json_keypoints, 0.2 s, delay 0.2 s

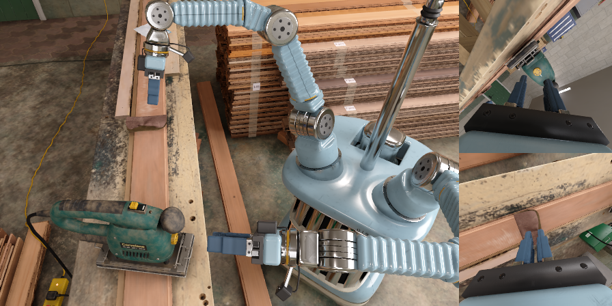R 426 -536 855, 38 7 -92, 67 67 33, 12. L 666 -122 846, 48 -87 -9, 59 25 76, 36. Camera 913 102 1438, -55 -42 -72, -60 80 -1
{"right": {"points": [380.3, -544.8, 965.4, 415.6, -547.0, 849.6, 437.0, -525.7, 860.2]}, "left": {"points": [608.0, -17.7, 856.2, 682.2, -115.5, 867.1, 648.9, -129.5, 824.4]}}

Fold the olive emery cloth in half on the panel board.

{"right": {"points": [432.6, -563.3, 948.3, 440.0, -575.1, 828.0, 462.5, -552.6, 831.4]}, "left": {"points": [608.2, -17.7, 856.0, 682.4, -115.4, 867.0, 649.1, -129.5, 824.2]}}
